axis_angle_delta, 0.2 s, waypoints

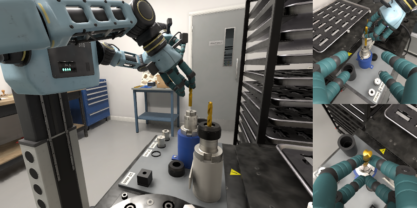R 544 -14 259, 45 40 -80, 67 -74 0, 3, tips 19 -7 131, 19 12 131, -19 6 130, -19 -5 130. L 468 150 367, 44 -70 -56, -85 -53 0, 49, tips 19 32 131, 19 -33 131, -19 -33 131, -19 32 131. Base. Camera 626 -464 325, -35 91 -24, 94 35 -4

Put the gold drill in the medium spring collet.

right position: 0.3 0.3 -0.6; rotation: 0.77 -0.63 0.00 0.4; gripper: 0.0; thumb: 0.0 1.5 -0.8; index: 0.0 -2.4 -1.2; middle: 0.0 -1.9 -1.1; ring: 0.0 1.9 -1.1
left position: 0.0 0.0 0.0; gripper: 4.9; thumb: 0.0 0.1 0.0; middle: 0.0 0.0 0.0; ring: 0.0 0.0 0.0
base: 0.0 0.0 0.0
